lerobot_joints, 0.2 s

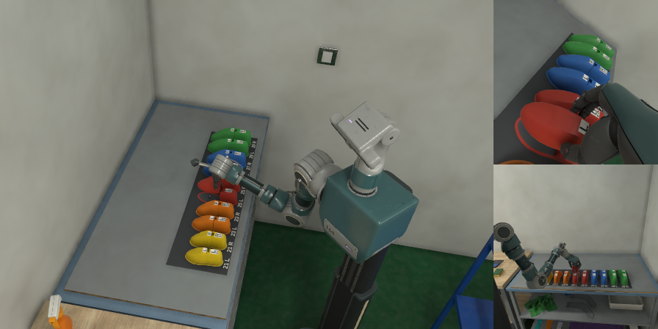R joints -15 14 65 103 -15 -92 72, 92 -633 122, 6 -7 -100, -70 -72 1, 36, tips 15 21 124, 24 73 125, 7 70 125, -10 43 56, -22 42 51. Torso joints 903. Base. Camera 873 513 1519, -46 -57 -68, -81 58 7
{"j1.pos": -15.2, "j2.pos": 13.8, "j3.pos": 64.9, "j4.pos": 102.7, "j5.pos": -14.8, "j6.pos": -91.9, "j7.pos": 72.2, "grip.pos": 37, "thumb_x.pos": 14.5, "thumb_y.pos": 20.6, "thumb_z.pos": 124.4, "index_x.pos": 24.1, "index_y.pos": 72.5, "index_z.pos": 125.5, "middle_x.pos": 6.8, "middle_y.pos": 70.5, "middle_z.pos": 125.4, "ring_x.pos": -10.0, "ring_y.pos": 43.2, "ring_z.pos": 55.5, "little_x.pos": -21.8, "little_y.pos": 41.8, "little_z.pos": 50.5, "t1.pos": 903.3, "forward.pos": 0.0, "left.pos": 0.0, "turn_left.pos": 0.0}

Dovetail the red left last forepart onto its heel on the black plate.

{"j1.pos": -15.2, "j2.pos": 13.5, "j3.pos": 64.9, "j4.pos": 102.3, "j5.pos": -14.8, "j6.pos": -91.2, "j7.pos": 72.4, "grip.pos": 22, "thumb_x.pos": 18.7, "thumb_y.pos": 56.2, "thumb_z.pos": 112.3, "index_x.pos": 21.7, "index_y.pos": 53.3, "index_z.pos": 120.2, "middle_x.pos": 5.9, "middle_y.pos": 52.9, "middle_z.pos": 119.1, "ring_x.pos": -10.2, "ring_y.pos": 43.5, "ring_z.pos": 55.3, "little_x.pos": -21.4, "little_y.pos": 41.8, "little_z.pos": 50.5, "t1.pos": 903.3, "forward.pos": -0.1, "left.pos": -0.2, "turn_left.pos": 0.0}
